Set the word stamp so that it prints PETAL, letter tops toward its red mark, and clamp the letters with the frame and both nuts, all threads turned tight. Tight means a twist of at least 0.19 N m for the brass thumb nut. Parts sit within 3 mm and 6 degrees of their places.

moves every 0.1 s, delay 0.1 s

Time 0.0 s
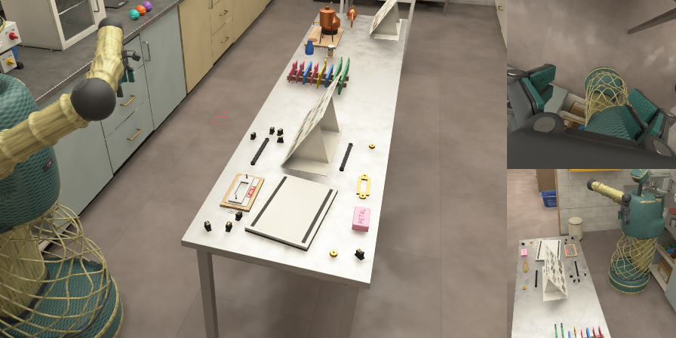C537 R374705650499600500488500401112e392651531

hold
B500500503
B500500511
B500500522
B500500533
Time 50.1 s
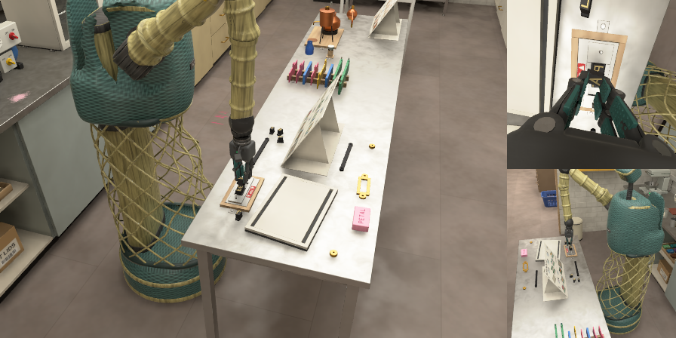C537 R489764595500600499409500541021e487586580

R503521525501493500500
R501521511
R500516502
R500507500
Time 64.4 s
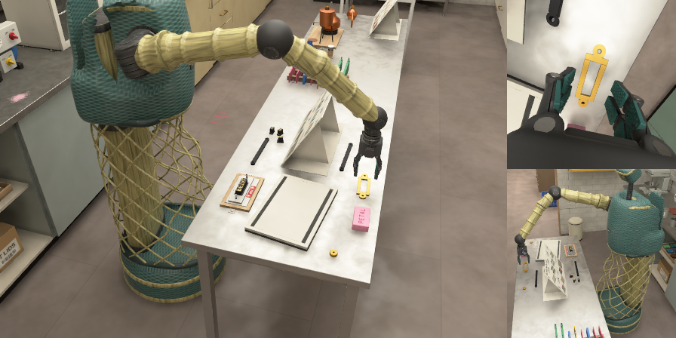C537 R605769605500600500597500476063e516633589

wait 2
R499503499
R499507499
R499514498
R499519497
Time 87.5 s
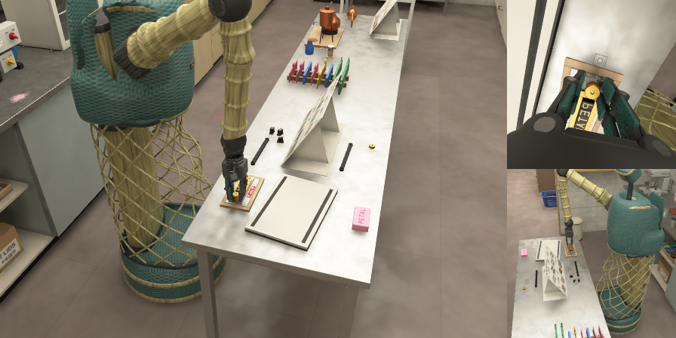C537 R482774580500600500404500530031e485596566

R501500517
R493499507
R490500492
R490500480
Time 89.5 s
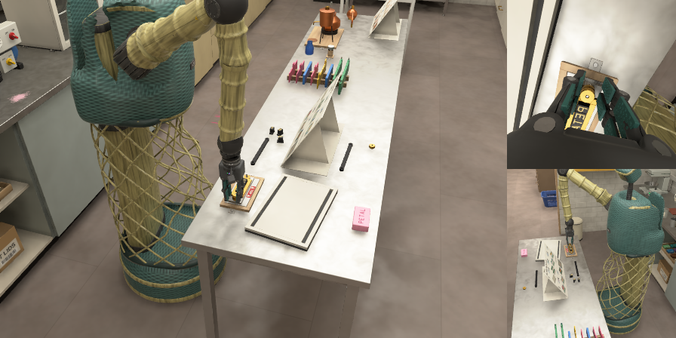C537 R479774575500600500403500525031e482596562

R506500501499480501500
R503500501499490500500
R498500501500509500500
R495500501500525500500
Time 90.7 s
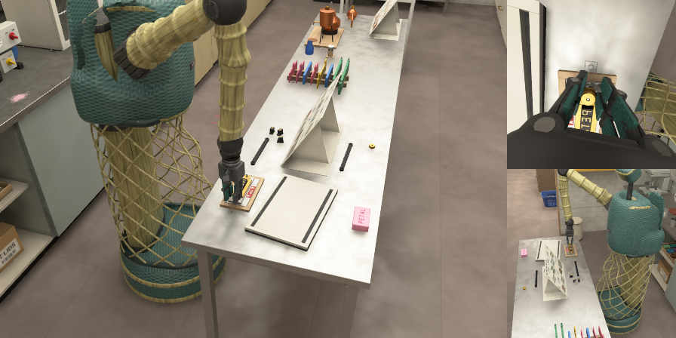C537 R479774576500600499413500550025e482597561

R496500503500526499500
R496499502500525500500
R498499502500516501500
R500499502500506500500
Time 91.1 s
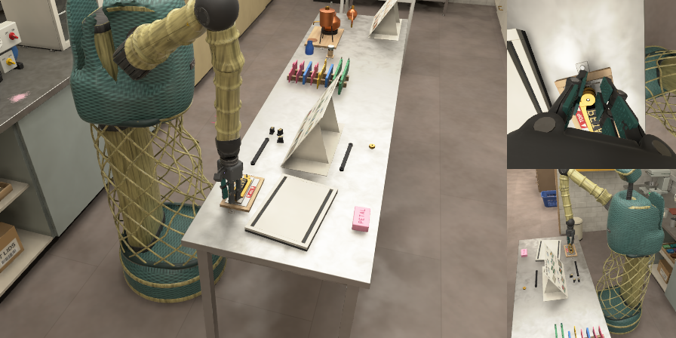C537 R477774576500600500436500577025e477598555

hold
hold
R499499503501514500500
R498499504501525500500
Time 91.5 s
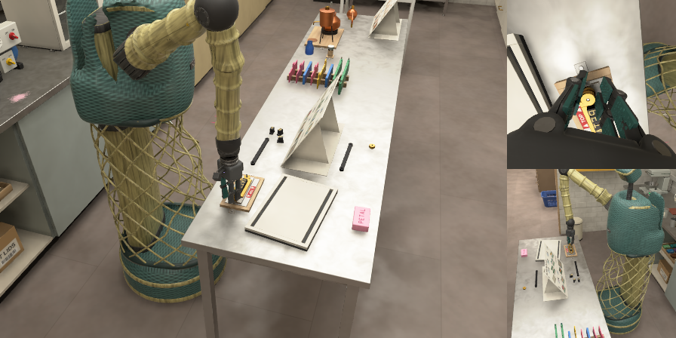C537 R477774577500600499440500580025e476598554

R498499503500518499500
R499500501500506500500
hold
hold
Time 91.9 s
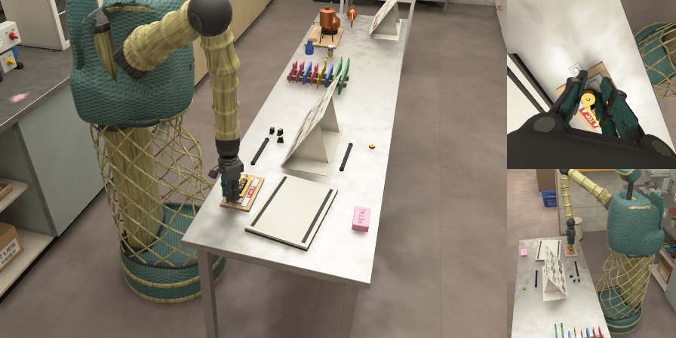C537 R477774578500600500459500591024e473599550

R500500500500500500510
R500500500500496499506
R502500497500478500500
R504499495499459500500
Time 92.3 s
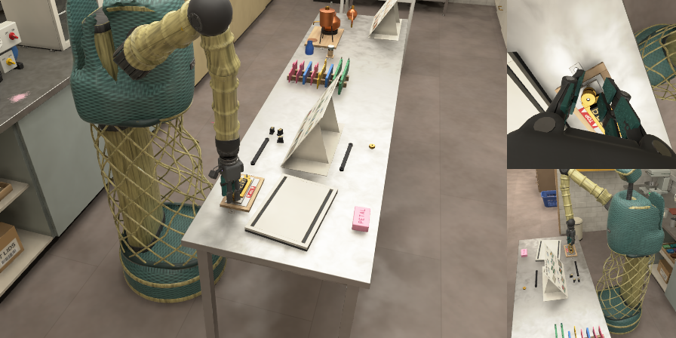C537 R477774578500600500453500588031e472599550

R506499496499451500500
R507499497499450501500
R507500497500449501500
R507500499500453500484
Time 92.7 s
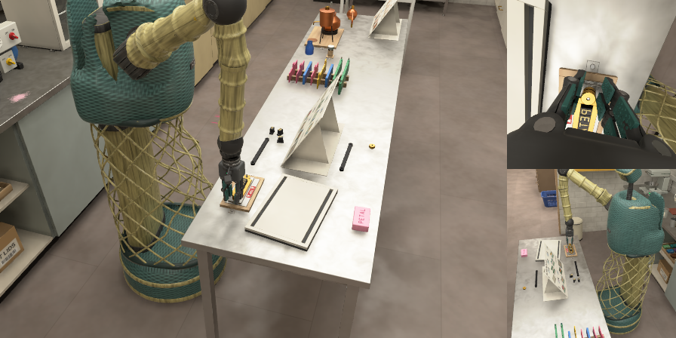C537 R480774575500600500406500533030e482596561

R505500499500472500500
R501499500500494500500
R497499500500514500500
R495500501500528500500
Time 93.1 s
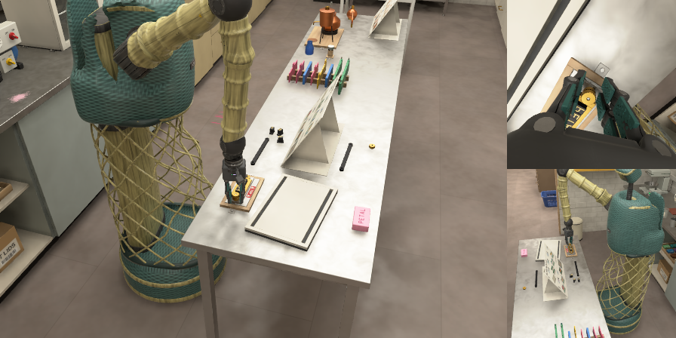C537 R481773575500600500400500509026e484596565

R495500501500532500500
R495500502500531500500
R497500502500520500500
hold
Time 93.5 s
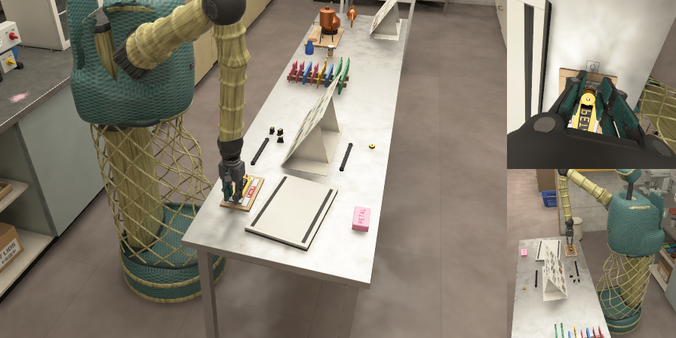C537 R479774575500600500412500547025e481597560

hold
R498500502500511500500e498501497
R497500503500522500500
R496500503500526500500
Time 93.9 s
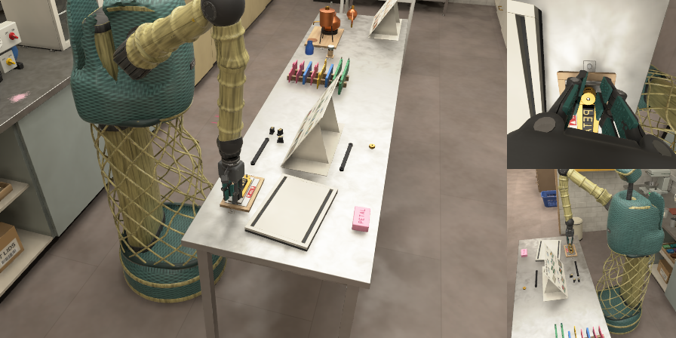C537 R479774576500600500418500558025e480597559

R496500502500525500500
R497500502501516500500
R499500501500506500500
hold
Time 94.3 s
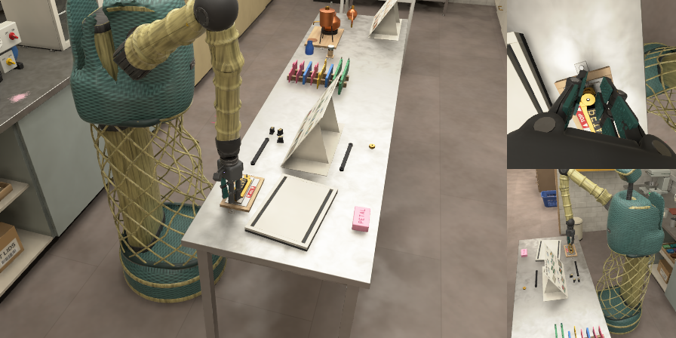C537 R478774577500600500437500578025e476598554

hold
R500500501500499500510
R500500500500497500506
R502500499500487500500
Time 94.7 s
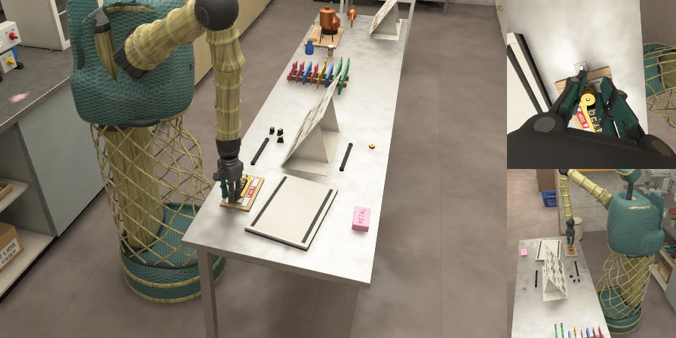C537 R477774577500600500436500577031e477598555

R504499498500477500500
R504499498500471500500
R503499498500472500500
R502500499500483500500
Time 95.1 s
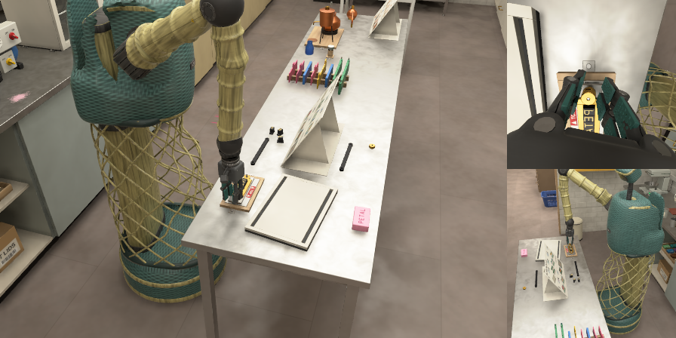C537 R479774576500600500414500551031e480597559

R501500500500494500500
hold
hold
R499500501499501500469
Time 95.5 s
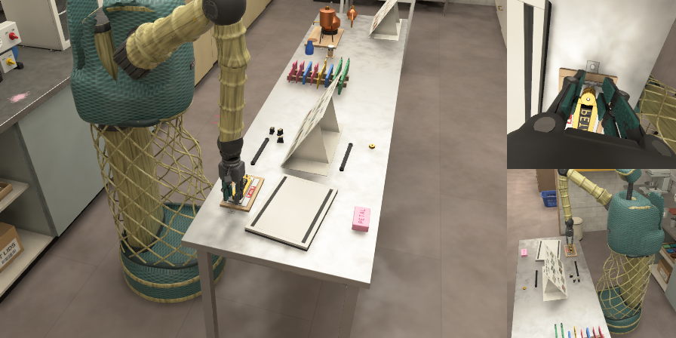C537 R479774575500600500409500542031e481596561

hold
R500500501500500500500
hold
R500499501500501500500
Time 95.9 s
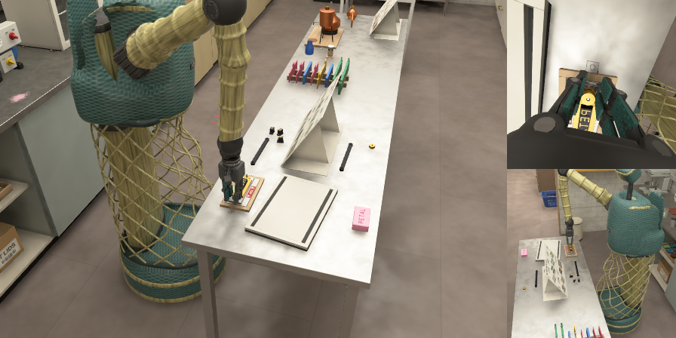C537 R479774575500600500410500543025e481597561

R499499501500508500500
R497499502500516500500
R497500502501519500500
R497500502501518500500
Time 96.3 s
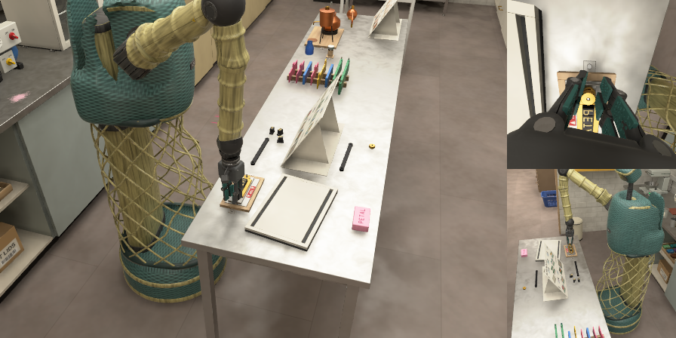C537 R479774576500600500419500559025e480597558

R498499501500512500500
hold
hold
R500499501500501500510
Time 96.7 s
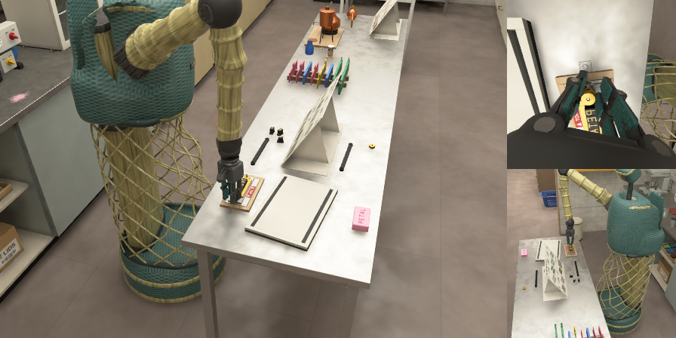C537 R478774576500600500426500567025e478597557

R500499501500501500509
hold
R500500500
R500499500
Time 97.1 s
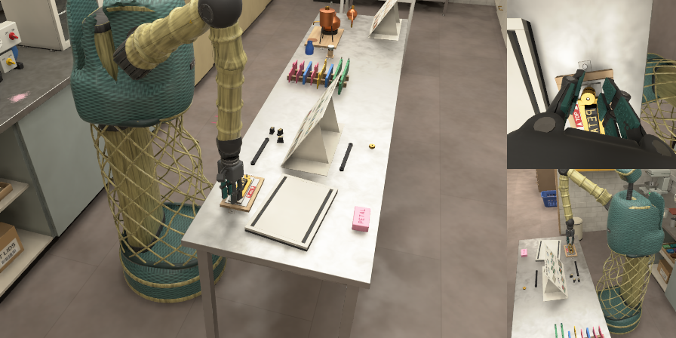C537 R478773576500600500426500567034e479597557

R500494500
R501488501
R510482503500499500500
R522479505500497500500
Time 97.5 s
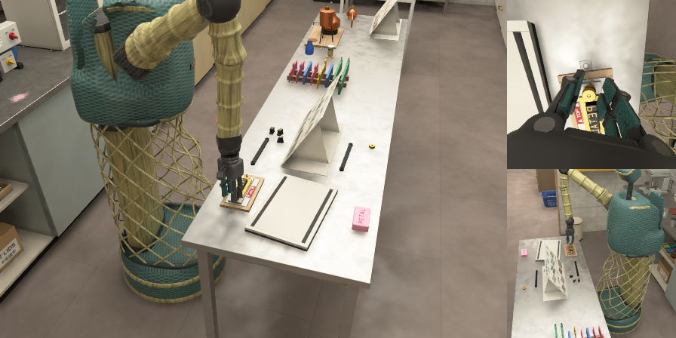C537 R480769576500600500426500567034e478592562

R540482507500491500500
R555487510500483500506
R562490511500477501500
R563492511499474500500
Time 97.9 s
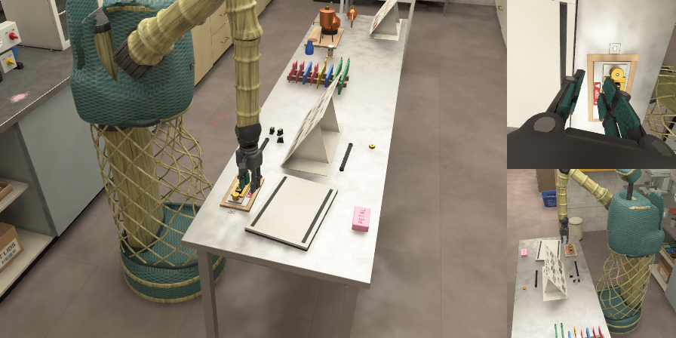C537 R502763580500600500412500548040e491585590

R564493511500472500500
R563493509500472500500
R564493509500472499500e514508528
R565493509500472499500e511509519
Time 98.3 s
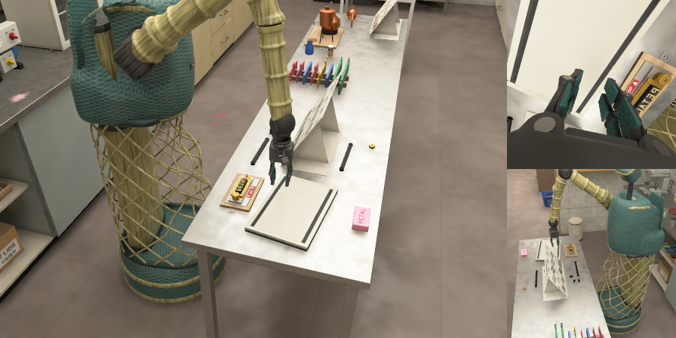C537 R526760584499600500401499513040e498587607

R564492507500473499500e511511515
R563492507500473499500e512513511
R563491508500472499500e511514506
R563491510500472500500e511516503
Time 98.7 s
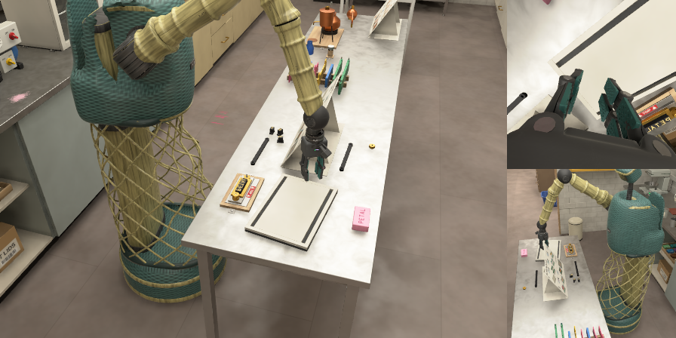C537 R554757587500600500404500471040e504592615

R561492515500473499500
R559494522500473499500
R555497532499473499500
R550500540499472499500
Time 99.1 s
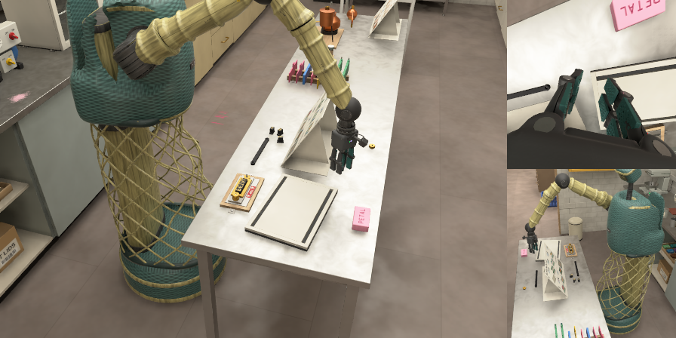C537 R584754597499600500428499430040e511603619

R545502547500472499500
R540505550500473499500
R536507553500472499500
R534508555500472499500
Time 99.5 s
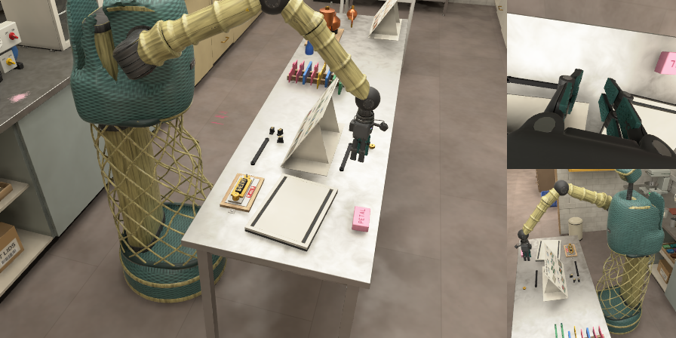C537 R602756619499600499464499407040e517614626

R533509556501473499500
R531511556501473499500
R530512556500472499500
R529513556500473499500
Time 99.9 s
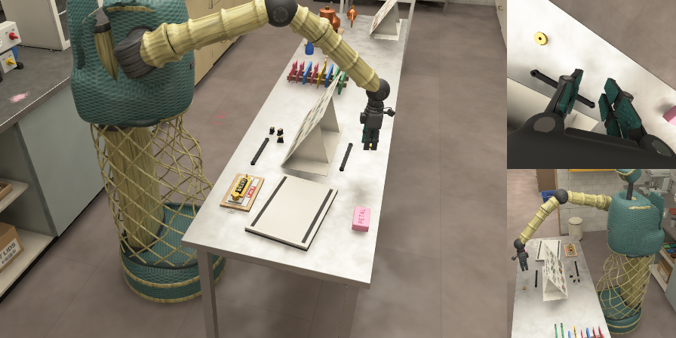C537 R615759640500600500500500400040e521624633

R528514557500475499500
R525516553500479499500
R521517546500486499500
R517516536501494499500
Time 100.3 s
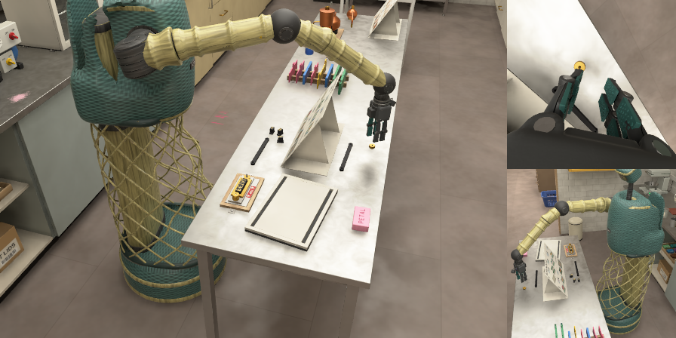C537 R627767666500600499536499407040e526648646

R510513522
R505511511500500499500
R501506503
R500502502
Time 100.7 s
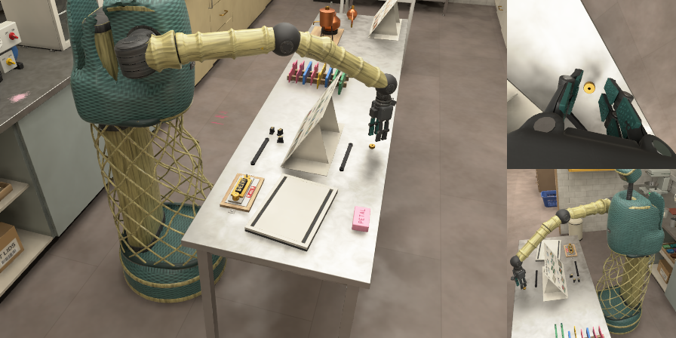C537 R630771673500600499538500407040e526656650

hold
hold
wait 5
R500500499
hold
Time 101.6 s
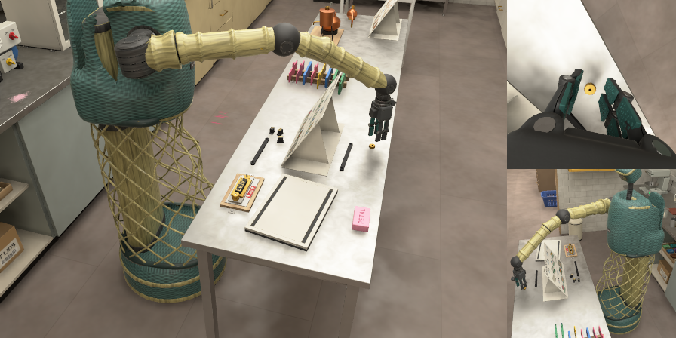C537 R630771673500600500538499407040e526657650

R500500499
hold
hold
R500504500
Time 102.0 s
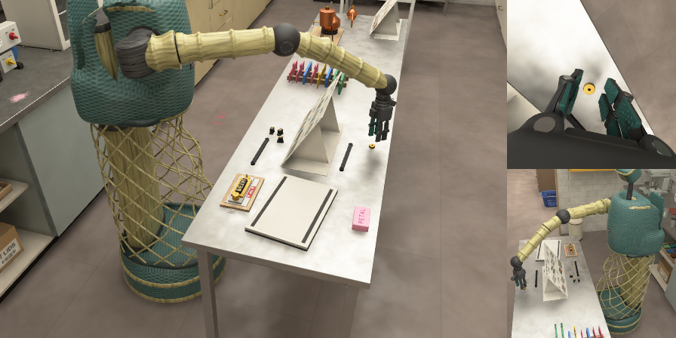C537 R630771672500600500538499407040e526657650

R499510499
R499518498500500501500
R499522498
R500519499
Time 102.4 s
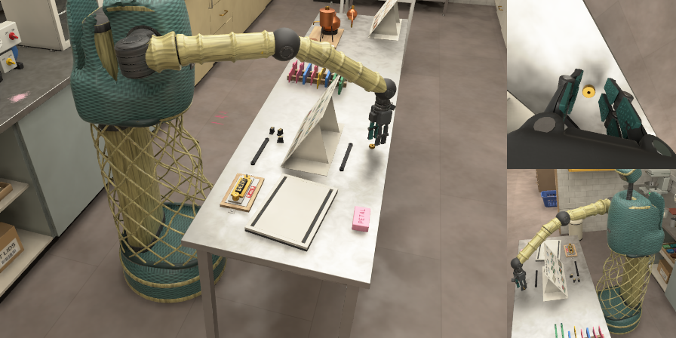C537 R630778672499600500538500407040e527664650

R500512500501500499475
hold
R499500500500500500500
hold
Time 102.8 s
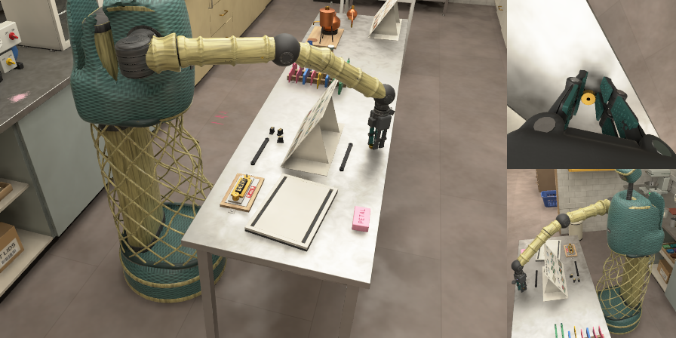C537 R630781672500600500538500407025e527666649

hold
R500494500
R499487500
R499475498
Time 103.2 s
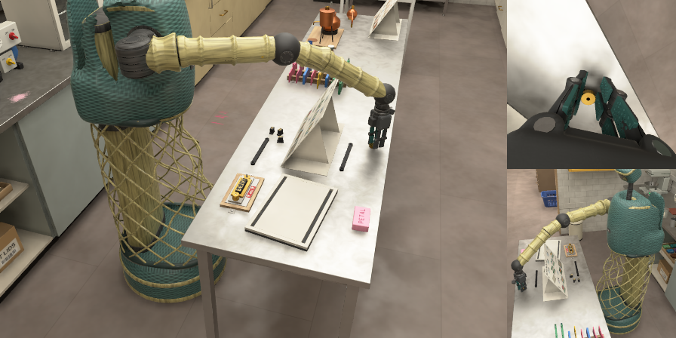C537 R630780672500600500538500407025e527665650

R496466493500499500500
R489461479500496500500
R481462466500493501500
R477463458500489501500
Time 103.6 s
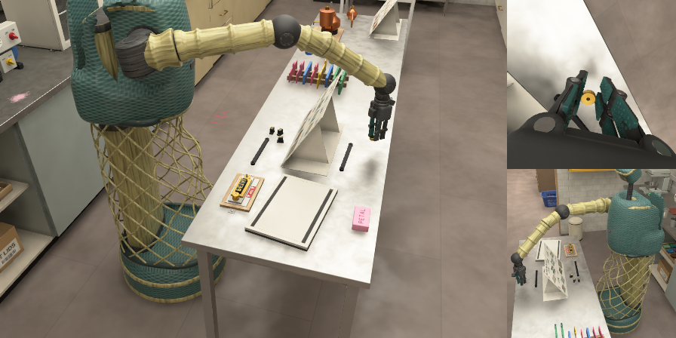C537 R627766665501600500541500409025e526648646

R474466453500486501500
R472469452500486501500
R472470452500485501500
R471471451500485501500
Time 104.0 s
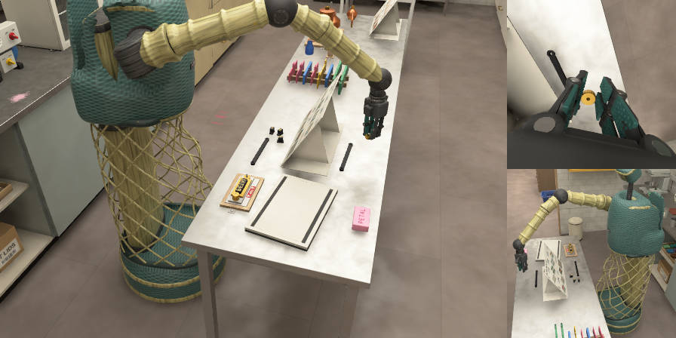C537 R615751645501600500559500419025e521624632

R470473450499485501500
R469475451499485501500e478467456
R468476451500485501500
R466478451500485501500
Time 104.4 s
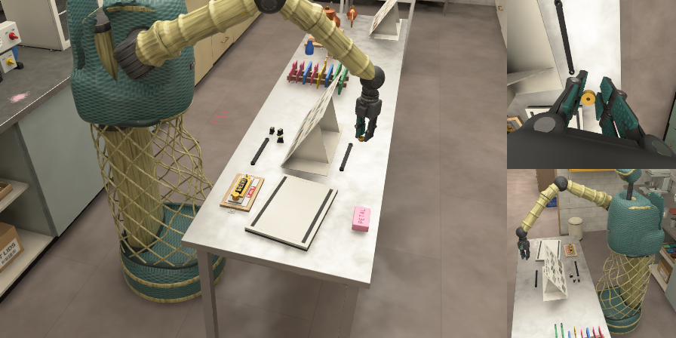C537 R600739621501600500577500436025e509603608

R463480452499485501500
R459483455499485501500
R455487458500485501500
R450494465500485501500
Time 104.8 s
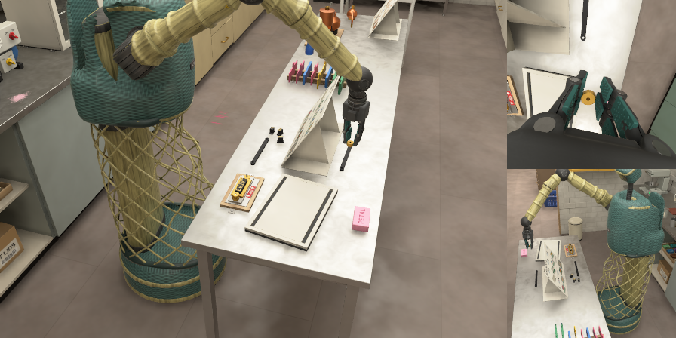C537 R585732604501600500588499453025e499594595

R444501472499485501500
R441508484499485501500
R440512496500485501500
R440516504500485501500
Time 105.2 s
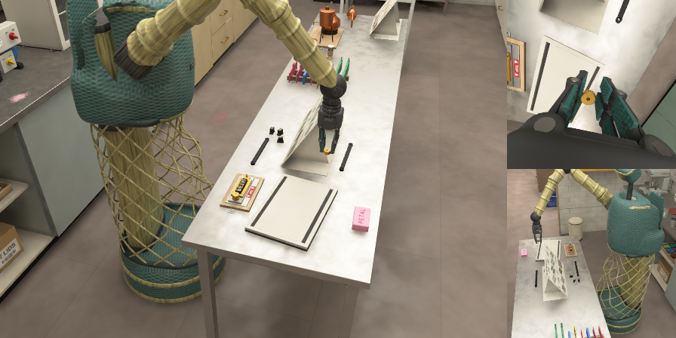C537 R561733594501600500597500474025e486584581

R441518509500485501500
R442520512499485501500
R442520516499486501500
R443521518500485501500
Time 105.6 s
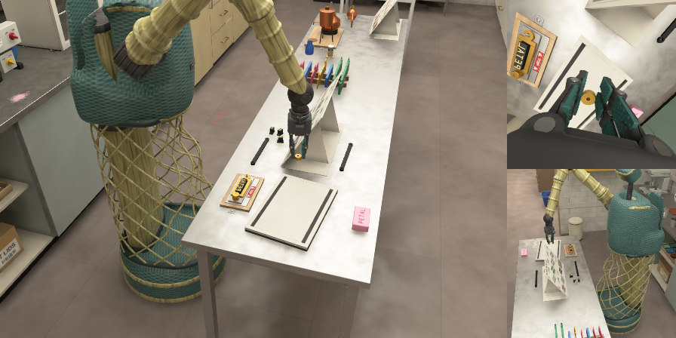C537 R535742598500600500600500496025e480579581

R444522520500485501500
R445523520500485501500
R447523520500486501500
R452522520500489500500
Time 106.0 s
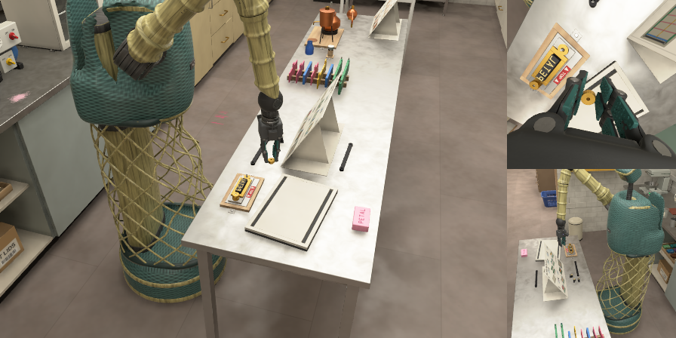C537 R510751606500600500598500519025e484576595

R456522519500492500500
R463523516500495501500e531524563
R471524512500497501500
R481523507
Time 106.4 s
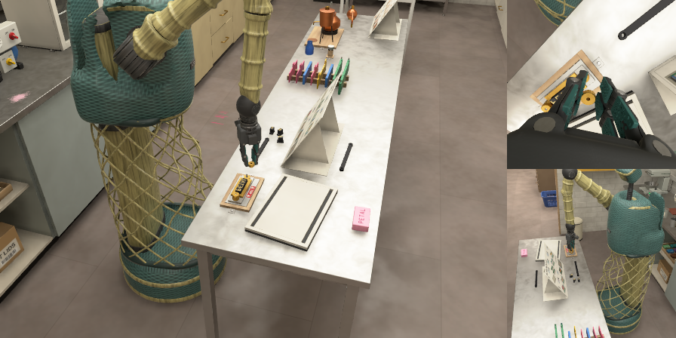C537 R491763614500600500595500530025e501586630

R491518503
R498510502
hold
R500501500
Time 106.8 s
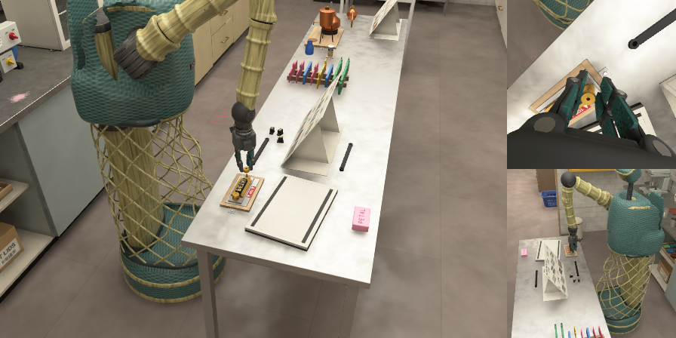C537 R489768615500600500595500530025e506593636

hold
hold
hold
hold
R500499500
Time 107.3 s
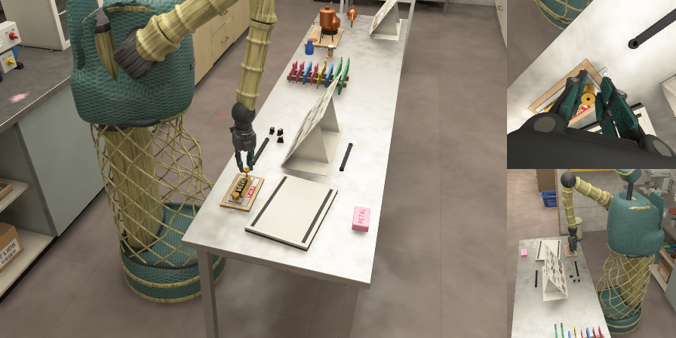C537 R489768615500600500595500530025e506593636

hold
hold
hold
R500501500
R501502498500501500500
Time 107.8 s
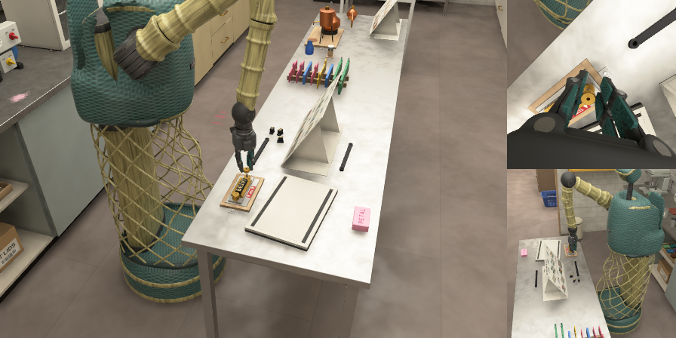C537 R489768614500600500595500530025e506593636

R501504497
R501504498500501500500
R500504500
R500505501
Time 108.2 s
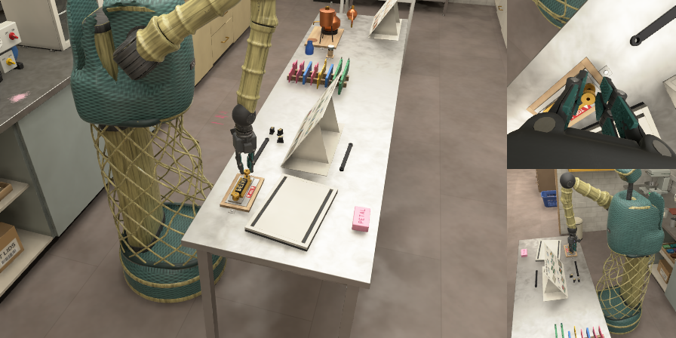C537 R490770614500600500596500529025e507595635

R500505501500500499500
R500505500
R500505499
R500504500
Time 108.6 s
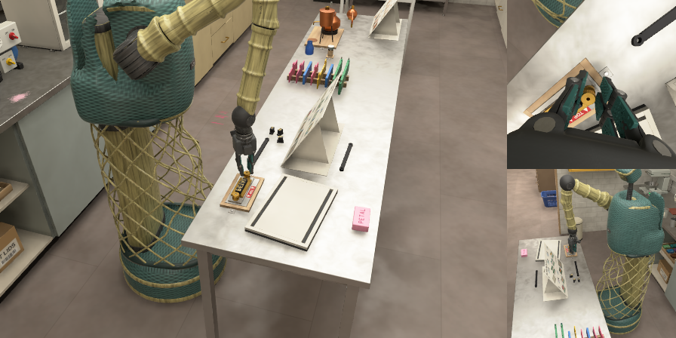C537 R490772614500600500596500529025e509598637

hold
hold
R502501500501513500500
R505500500501527500500
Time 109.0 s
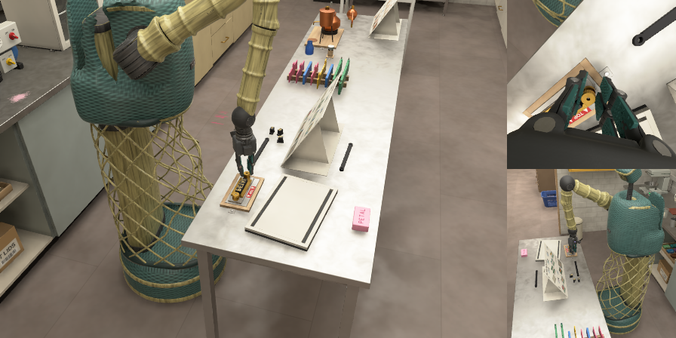C537 R490772614500600500598500521025e509598636

R506500500501536500500
R507500499500538500510
R505501499500527500506
R502501500501513500500
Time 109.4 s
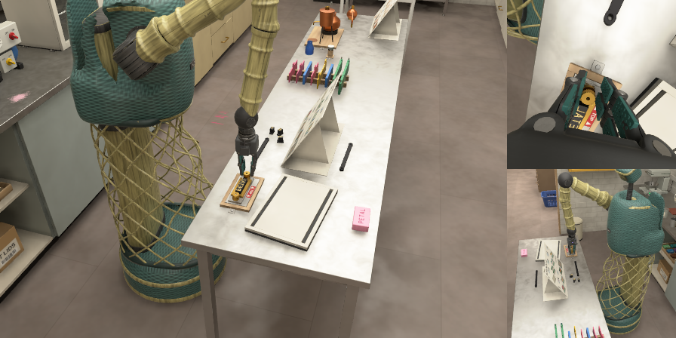C537 R492773614500600500597500476034e508596627

R498501503
R496501503
R494501494
R492500482
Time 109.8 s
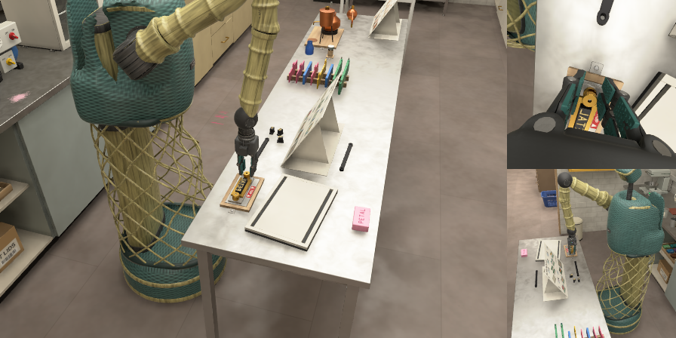C537 R491773613500600500595500470032e508597624

R490500475
R491500474
R499499484
R508499495
